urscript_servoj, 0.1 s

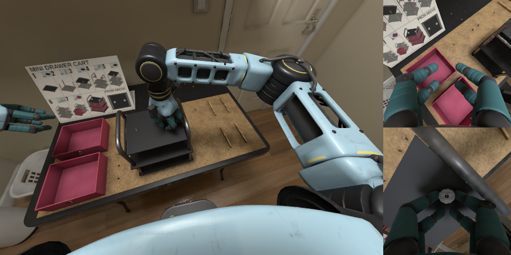R joints 93 15 -84 96 93 -96 -146, 416 18 229, 0 0 -100, -67 -74 0, 22, tips 18 -19 130, 19 19 131, -19 12 128, -19 -12 128. L joints 125 97 -111 108 104 -72 66, 469 409 278, 47 -33 -82, -58 -82 0, 30, tips 19 22 131, 19 -24 131, -19 -23 131, -19 22 131. Torso joints 651. Base. Camera 124 -12 601, 56 -11 -82, -19 -98 0
servoj([1.6167, 0.2576, -1.4647, 1.6777, 1.6272, -1.6796, -2.5518]) # right
rq_move(205) # right
set_thumb([0.018, -0.019, 0.130]) # right
set_index([0.019, 0.019, 0.131]) # right
set_middle([-0.019, 0.012, 0.128]) # right
set_ring([-0.019, -0.012, 0.128]) # right
servoj([2.1835, 1.7010, -1.9447, 1.8881, 1.8138, -1.2523, 1.1493]) # left
rq_move(187) # left
set_thumb([0.019, 0.022, 0.131]) # left
set_index([0.019, -0.024, 0.131]) # left
set_middle([-0.019, -0.023, 0.131]) # left
set_ring([-0.019, 0.022, 0.131]) # left
set_torso([0.651])
set_base([0.000, 0.000, 0.0000])

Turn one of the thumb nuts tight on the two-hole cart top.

servoj([1.6152, 0.2453, -1.4723, 1.6560, 1.6232, -1.6735, -2.3873]) # right
rq_move(241) # right
set_thumb([0.018, -0.006, 0.125]) # right
set_index([0.019, -0.004, 0.122]) # right
set_middle([-0.019, -0.002, 0.122]) # right
set_ring([-0.019, 0.002, 0.122]) # right
servoj([2.1793, 1.7043, -1.9501, 1.8902, 1.8113, -1.2438, 1.1458]) # left
set_thumb([0.019, 0.023, 0.131]) # left
set_index([0.019, -0.023, 0.132]) # left
set_middle([-0.019, -0.024, 0.131]) # left
set_ring([-0.019, 0.023, 0.131]) # left
set_torso([0.654])
set_base([0.000, 0.000, 0.0004])
